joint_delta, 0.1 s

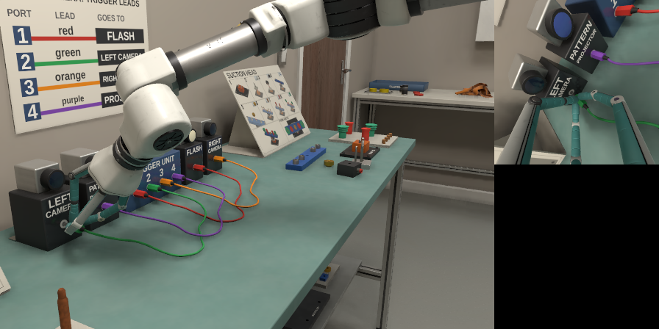R joints 84 -10 -112 56 -131 48 78, 711 244 51, 69 19 -70, -67 -19 -71, 3, tips 0 -2 195, 10 3 198, -10 3 198. Torso joints 439. Base. Camera -27 539 371, 68 -67 -28, -70 -71 0

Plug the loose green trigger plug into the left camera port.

R500504483540427509578508t500488504i502503501m499503500 B500500500
